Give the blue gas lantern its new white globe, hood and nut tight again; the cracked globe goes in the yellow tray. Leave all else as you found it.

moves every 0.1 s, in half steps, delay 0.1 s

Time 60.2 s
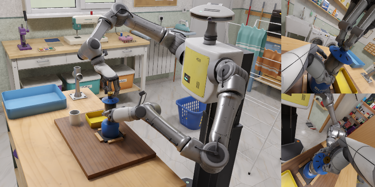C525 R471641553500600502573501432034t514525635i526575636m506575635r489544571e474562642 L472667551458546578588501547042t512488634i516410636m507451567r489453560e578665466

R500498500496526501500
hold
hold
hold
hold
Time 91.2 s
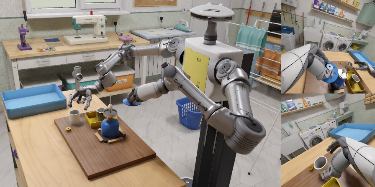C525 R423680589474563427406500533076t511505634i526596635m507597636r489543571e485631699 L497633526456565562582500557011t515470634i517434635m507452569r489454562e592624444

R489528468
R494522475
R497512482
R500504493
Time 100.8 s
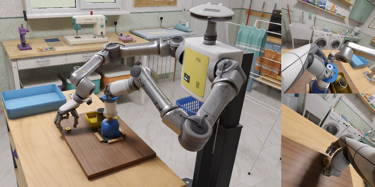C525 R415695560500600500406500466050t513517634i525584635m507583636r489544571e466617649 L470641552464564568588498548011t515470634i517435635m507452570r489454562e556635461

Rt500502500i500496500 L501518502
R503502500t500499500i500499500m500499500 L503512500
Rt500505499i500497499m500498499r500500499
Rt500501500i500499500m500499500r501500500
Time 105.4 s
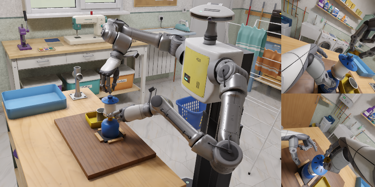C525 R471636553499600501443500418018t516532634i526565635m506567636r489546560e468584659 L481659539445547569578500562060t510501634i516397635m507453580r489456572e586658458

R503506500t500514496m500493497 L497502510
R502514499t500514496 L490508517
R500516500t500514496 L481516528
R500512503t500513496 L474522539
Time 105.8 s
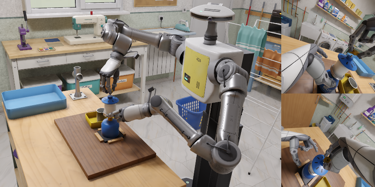C525 R471637553499600501443500418018t515532634i526565635m507567635r489546560e468585659 L480660540445547569578500562060t510501634i516397635m507453580r489456572e585659459

R502510503t500513496 L470524544
R502510503t500514496 L472524543
Rt500514496 L479518532
R501500502t500514496 L486512522
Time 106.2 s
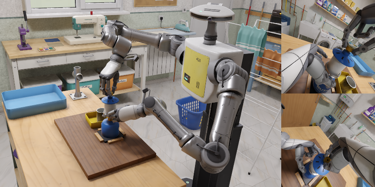C525 R471640553500600501443500418018t515532634i526564635m507567635r489546560e468587659 L474665548445547569578500562060t510501634i516397635m507453580r489456572e578665466

Rt500514496 L494506512
Rt500514496
Rt500514496
Rt500514496
Rt500514496 Lt500498500i500502500
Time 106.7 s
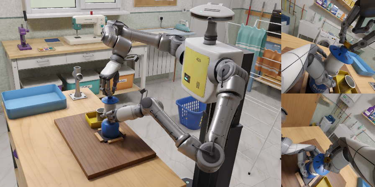C525 R471640553499600501443500418018t515532634i526564635m507567635r489546560e468587659 L472667551445547569578500562060t510501634i516397635m507453580r489456572e576667469

Rt500514496 Lt501494500i500506500
Rt500514496 Lt501491500i500509500
Rt500514496 Lt502490500i500505500
Rt500514496 Lt501495500i500505500
Rt500514496 Lt500499500i500501500
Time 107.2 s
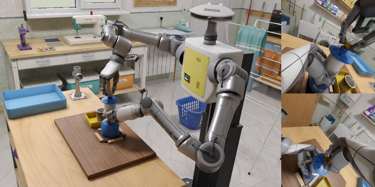C525 R471640553499600501443500418018t515532634i526564635m507567635r489546560e468587659 L472667551445547569578500562047t512492634i516405635m507453580r489456572e575667469

Rt500514496 Lt500496500i500506500m500500499r500500499
Rt500514496 Lt500490500i501511500m500500497r500500497
R501500502500502500500t500514496 Lt500485500i501515500
R501500502500522500500t500514496 Lt500486500m500500497r500500497
R501500502500546500500t500514496 Lt501484499i501515499m500500497r500500497
R503502500500576500500t500514496 Lt501485499m500500497r500500497
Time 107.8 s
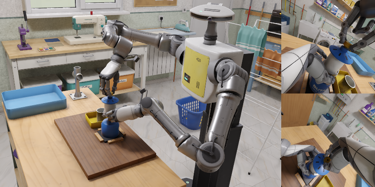C525 R471640553500600500435500424018t515532634i526564635m507567635r489546560e468586658 L472667551445547569578500562043t512490634i516409636m507453577r489456568e576667469

R503502500500600500500t500514496 Lt501485499m500500497r500500497
R502500499501612502500t500513496 Lt501485499m500500497r500499497
R504500499503614500500t500513496i498495498e511476381 Lt501485499m500500497r500499497
R504502499503614500500t500514496e527448380 Lt501485499m500500497r500499497
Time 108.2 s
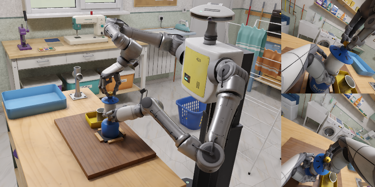C525 R470640553501600499401500484018t515532634i526564635m507567635r489546560e468581642 L472667551445547569578500562043t512490634i516409636m507453573r489456564e575667469

R504502499503614500500t500513496e542424384 Lt501484499m500500497r500499497
R506500501503614500500t500513497e554420390 Lt501484499m500500497
R506500501504614499500t499512497e558430399 Lt501484499i501514499m500499498r500499498
R503500500502612499500t499512497i499493498e558446409 Lt501484499m500499498r500499499
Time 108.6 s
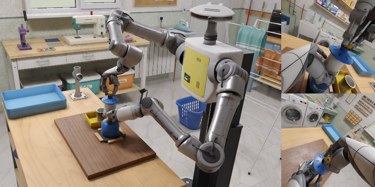C525 R471641553500600499415501553018t516533633i525566635m507568635r489546560e475568620 L472667551445547569578500562043t512490634i516409635m507453569r489454561e576667469

R503500500502614499500t499511497m500491497e550466422 Lt501484499
R503500500500614500500t499511497e523504446 Lt501484499
R503500500499614498500t499512497 Lt501484499
R503502500499614498500t499512497 Lt501484499
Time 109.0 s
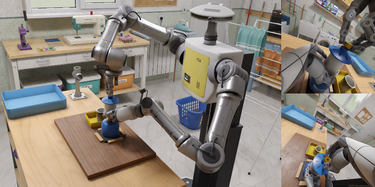C525 R471640553500600501480499598018t516533634i526566635m507568635r489546560e485560606 L472667551445547569578500562044t512490634i517409635m507452568r489454560e575667469

R502502503499614498500t499512497e475550506 Lt501484499
R504502502497614500500t499512497 Lt501484499
R503502500497614500500t499512497 Lt501484499
R503502500496612498500t499512496 Lt501484499
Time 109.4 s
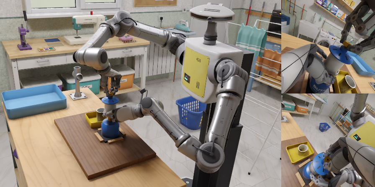C525 R471640553499600501565500576018t516532634i526565635m507567635r489546560e480568607 L472667551445547569578500562044t512490634i516409635m507452568r489454560e576667469

R501502502496614498500t499512496i499494498m499492497 Lt501484499
R501502502496614498500t499512496 Lt501485499
R500502500496614498500t499513496 Lt501485499
R502500499496616498500t499513497 Lt501485499
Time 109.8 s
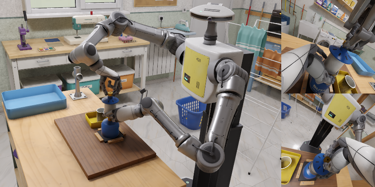C525 R471641553499600501600501505018t516532633i526565635m507567635r489546560e474571622 L472667551445547569578500562044t512490634i516409635m507452568r489454560e576667469

R502500499496616498500t499513497 Lt501485499
R502500499496614501500t499513497e507464599 Lt501485499
R502500499496610501500t499514497m500494498 Lt501485499
R502500499496592501500t499514496 Lt501485499
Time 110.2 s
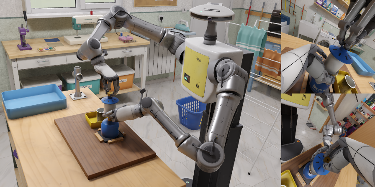C525 R471641553499600501572502431018t515531634i526564635m507566635r489546560e473565643 L472667551445547569578500562044t512490634i516409635m507452568r489454560e576667469

R500500500496568501500t499514496 Lt501485499
R500500500497536500500t499514496i499496499 Lt501485499
Rt499514496 Lt501485499
Rt499514496 Lt501485499
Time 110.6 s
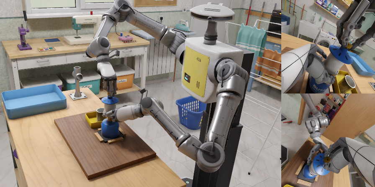C525 R471641553500600500539500408018t515531634i526564635m507566635r489546560e477557652 L472667551445547569578500562044t512490634i516408635m507452568r489454560e576667469

R502500499498500501500t499514496 Lt501485499
Rt499514496 Lt501485499
Rt499514496 Lt501485499
R503498500500500500500t499514496 Lt501485499
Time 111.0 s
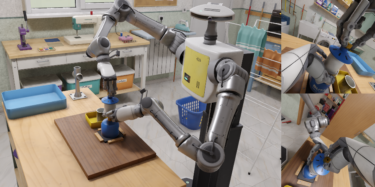C525 R471641553500600500538500407018t515531634i526564635m507566635r489546560e477557653 L472667551445547569578500562044t512490634i516408635m507452568r489454560e576667469

Rt499514496 Lt501485499
Rt499514496 Lt501485499
Rt499514496 Lt501485499
R503498500500500500500t499514496 Lt501485499
Rt499514496 Lt501485499
Rt499514496 Lt501485499
Rt499514496 Lt501485499
Rt499513497 Lt501485499
Rt500506499i499498500m500497499 Lt501485499
R502500499t500499500i500501500m500500501 Lt501485499
R500502500498502501500m500501500 Lt501485499
Lt501485499
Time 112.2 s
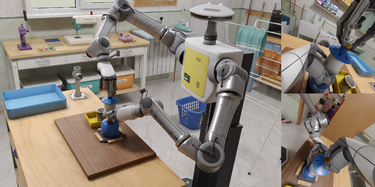C525 R471641553500600500537500407019t515530634i526565635m507567636r489546560e477557652 L472667551445547569578500562044t512490634i516408635m507452568r489454560e576667469

R501500502500500500500t500500499i500501500m500502500 Lt501485499
R503498500500496500500t500499500i500502500m500502500 Lt501485499
R503498500500482500500t499495500i500507500m500506500r500499501 Lt501485499
R501500502500462500500t499494500i500509500m500507500r500498505 Lt501485499
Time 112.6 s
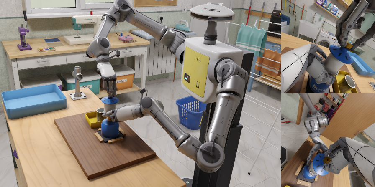C525 R471641553500600500537500407023t515528634i526566635m507568636r489546560e477557652 L472667551445547569578500562044t512490634i516409635m507452568r489454560e576667469

R501500502500434500500r500497507 Lt501485499
R501500502500408500500t500499500r500498507 Lt501485499
R501500502500392500500t500502500r500499506 Lt501485499
R503500500500388500500r500500504 Lt501485499
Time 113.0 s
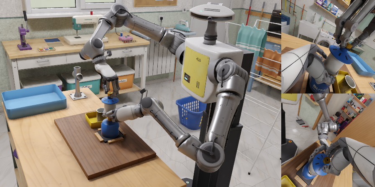C525 R471641553499600499573500432036t514523634i526575635m507575636r489543567e473565646 L472667551445547569578500562044t512490634i516408635m507452568r489454560e576667469

R503498500503386500500e502532383 Lt501485499
R503498500503386500500t500501500 Lt501485499
R503498500503386500500r500500501 Lt501485499
R503498500503386500500 Lt501485499
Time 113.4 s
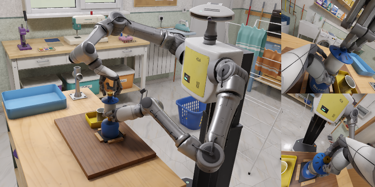C525 R470641553500600498600500506034t514525634i526575635m507575636r489543571e472572626 L472667551445547569578500562044t512490634i516409635m507452568r489454560e576667469

R503498500502386503500e533494409 Lt501485499
R504498502502386503500 Lt501485499
R504496502502386503500e543458437 Lt501485499
R502498503502386503500e544446451 Lt501485499
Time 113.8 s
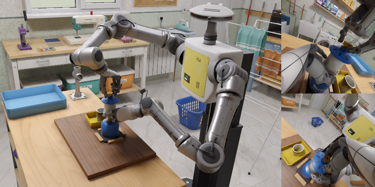C525 R471641552501600498564501577034t514526634i526575635m507575636r489543571e478571610 L472667551445547569578500562044t512490634i517409635m507452568r489454560e576667469

R502496503502386503500 Lt501485499
R501496504501386502500 Lt501485499
R500496503501386502500 Lt501485499
R500498503500386503500e515452524 Lt501485499
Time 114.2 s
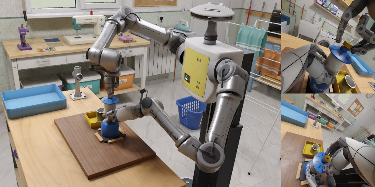C525 R471641552502600500488500599034t514526634i526575635m507575636r489543571e485561605 L472667551445547569578500562044t512490634i517409635m507452568r489454560e576667469

R502498503500386503500 Lt501485499
R502496503500386503500e493468559
R502496503498386501500
R501498504498386501500
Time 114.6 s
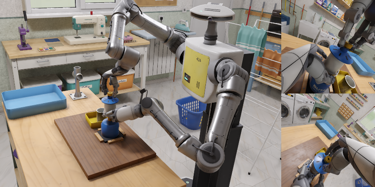C525 R471641552501600501419500559034t514526634i526575635m507575636r489543571e486552613 L472667551445547569578500562043t512490634i517409635m507452568r489454560e576667469

R502496503498386501500
R502496503500388500500
R502498503499386498500e475518612
R501498504497386500500
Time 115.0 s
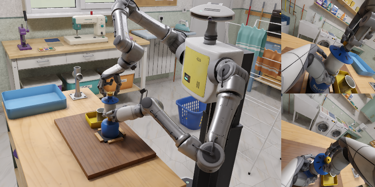C525 R471641552500600501400500492034t514526634i526575635m507575636r489543571e481550632 L472667551445547569578500562044t512490634i517409635m507452568r489454560e576667469

R501496504496400501500
R501498504497422500500
R502498503496452498500
R503498500496478498500
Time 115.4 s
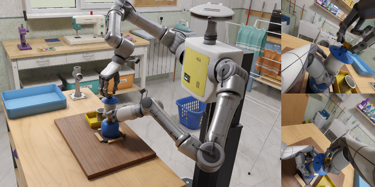C525 R470641553499600502436501423034t514526634i526575635m507575636r489543571e477556651 L472667551445547569578500562044t512490634i517409635m507452568r489454560e576667469

hold
hold
Ri500501500m500499499
R500498503t501503500i500498500m500495499
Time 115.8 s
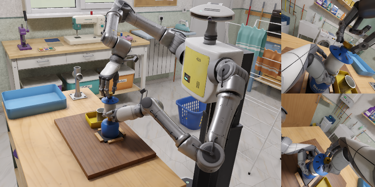C525 R470641552499600500444500417034t514526634i526575635m507575636r489543571e476559654 L472667551445547569578500562044t512490634i517409635m507452568r489454560e576667469

R500496503t501507501i500494501m500492500
Rt502510500i500490500m500490500
Rt501504500i500490500m500496500
Rt500498499i499495500m500496500
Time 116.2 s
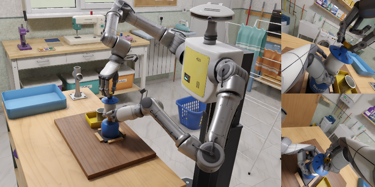C525 R470641553500600500444500417024t515529635i526570636m507568635r489543571e476559655 L472667551445547569578500562044t512490634i517409635m507452568r489454560e576667469

R501498502t501505499i499500500m500499500
Rt501511498i499499499m499496499r500500498
R502498503500504500500t502518496i499496498m499495497r500500497
R501498502500524500500t502518495i499494498m499493497r500500497e507482475
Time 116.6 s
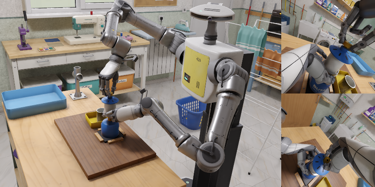C525 R470641553500600500444500417020t515530635i525566635m507566636r489543571e476559655 L472667551445547569578500562044t512490634i517409635m507452568r489454560e576667469

R503498500500548500500t502517495r500500497
R502498499501576502500t501516495r500500497
R502498499501600502500t501515496m500493497r500500497
R502498499501612502500t501515496r500500497e525470384
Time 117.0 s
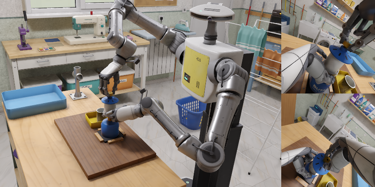C525 R470641553500600500416500446018t515532634i525566635m506565635r489543566e479553647 L472667551445547569578500562043t512489634i517408635m507452568r489454560e576667469

R502498499501614502500t501516496i499494498r500501497
R502498499501616502500t501516496r500501497
R502498499503616500500t501516495r500501497
R503500500503614500500t501516495r500501498e516524402
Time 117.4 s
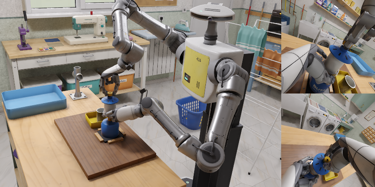C525 R470641553501600499403501525018t515532634i525566635m506565635r489544563e483550626 L472667551445547569578500562043t512489634i517408635m507452568r489454560e576667469

R503500500503614500500t501516495
R503498500501614502500t500515496r500502499
R501500502502614499500t500514496i499493498m500492497
R501500502502614499500t500514496e500542456
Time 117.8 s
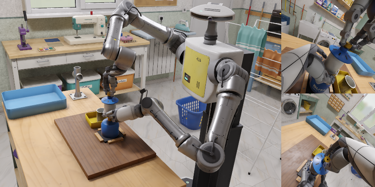C525 R470641553500600500451500587018t516532634i525566635m507566635r489546561e485555610 L472667551445547569578500562043t512489634i517408635m507452568r489454560e576667469

R501500502500614500500t500514496e500534466
R502498499500614500500t500514496
R501500502499616498500t500514497
R500500503499614498500t500514497e470542524
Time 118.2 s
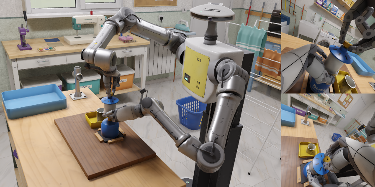C525 R471641552500600500530500595018t516533634i526567635m507566635r489546560e484563604 L472667551445547569578500562043t512489634i517408635m507452568r489454560e576667469

R498500504498614501500t500514496
R501500502498614501500t500513496 L502498503
R501500502497614500500t500513496
R500500503496616498500t500513496i499492497
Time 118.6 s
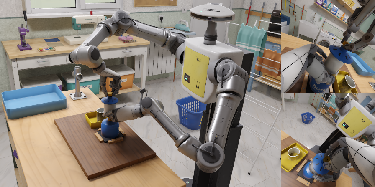C525 R470641553499600501590501544018t516533634i526567635m507566635r489546560e478568612 L472667551445547569578500562043t512489634i517408635m507452568r489454560e576667469

R500500503496616498500t499513496
R501498502496616498500t499514496
R501498502497614500500t499514496i498492498
R501498502497616500500t500514496
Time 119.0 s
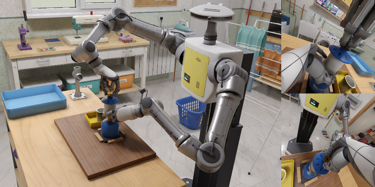C525 R470641553499600501594501465018t516532634i526566635m507566635r489546560e473566632 L472667551445547569578500562043t512489634i517408635m507452568r489454560e576667469

R501498502497612500500t500514496
R501498502496592498500t500514496
R501498502496568498500t500515496
R500498500497536500500t500515496i499493498
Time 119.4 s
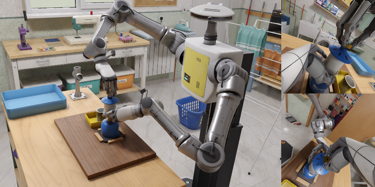C525 R470641553500600501548501412018t515532634i526566635m507565635r489546560e476558649 L472667551445547569578500562043t512489634i517408635m507452568r489454560e576667469

R501498502498514501500t500515496
Rt500515496
Rt500515496
Rt500511497i499495498m500495498
Rt500504499i499498499m500498499
R501498502500502500500t500499500i500501500m500501500
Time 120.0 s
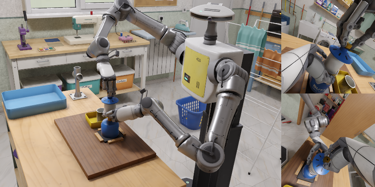C525 R470641553500600500538500407018t515532634i526566635m507565635r489546560e478556651 L472667551445547569578500562043t512489634i517408635m507452568r489454560e576667469

hold
Rt500499500i500501500m500501500
Ri500501500m500501500
R501500502498494501500t500497500i500503500m500503500
